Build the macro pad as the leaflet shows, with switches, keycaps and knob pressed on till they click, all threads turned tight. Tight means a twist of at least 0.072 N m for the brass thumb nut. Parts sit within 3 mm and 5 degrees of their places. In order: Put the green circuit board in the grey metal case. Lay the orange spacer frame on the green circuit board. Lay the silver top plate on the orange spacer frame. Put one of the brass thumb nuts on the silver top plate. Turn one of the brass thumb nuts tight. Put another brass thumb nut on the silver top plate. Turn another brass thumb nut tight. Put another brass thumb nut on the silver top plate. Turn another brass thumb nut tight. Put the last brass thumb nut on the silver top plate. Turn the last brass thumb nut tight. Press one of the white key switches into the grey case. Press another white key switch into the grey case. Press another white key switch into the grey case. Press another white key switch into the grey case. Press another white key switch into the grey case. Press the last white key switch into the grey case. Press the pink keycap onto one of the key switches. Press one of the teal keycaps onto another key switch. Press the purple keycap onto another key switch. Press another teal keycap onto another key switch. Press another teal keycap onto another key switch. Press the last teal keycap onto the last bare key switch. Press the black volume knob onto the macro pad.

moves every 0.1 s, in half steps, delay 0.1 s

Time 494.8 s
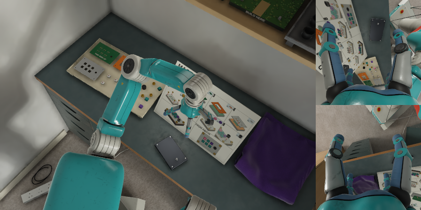C561 R532745276499600500513500599126t500427623i572500623m500572623r428500623e493706217 L537736366500600499486499401126t500573623i588500615m500427623r412500615e488717408

Li507500494r493500494
hold
L497500501500496500500t500494500m500506500
L496510499500486500500t500488500m500512500
L493524496500470500500t500488500m500512500e502518513
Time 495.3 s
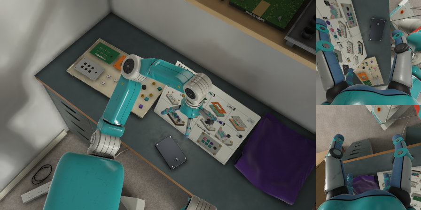C561 R532745276499600500513500599126t500427623i572500623m500572623r428500623e493706217 L537736366500600499489499401125t500569624i596500608m500431624r404500608e488717408

L488546492500446500500t500490500m500511500e502528520
L485564489501424498500t500493500m500510500e498534525
L483574488501410498500m500504500e494532525
L481578488500404500500t500496500m500504500e495532523
L481582486500402500500t500499501i500500501m500510500r500500501
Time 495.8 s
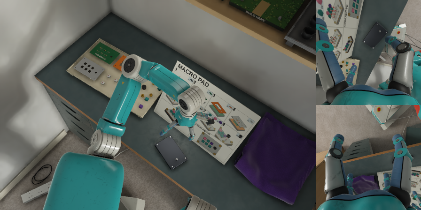C561 R532745276499600500513500599126t500427623i572500623m500572623r428500623e493706217 L533752364501600500549500413096t500555624i596500608m500445623r404500608e487724413

L481582486500402500500t500505500m500500499
L481580486500402500500t500498499m500500499
L480580485500402500500t500491499m500511499
L481582486501400498500t500474497i496500503m500535493r504500503
L481580488501402498500t500499500i500500499m500498500r500500499
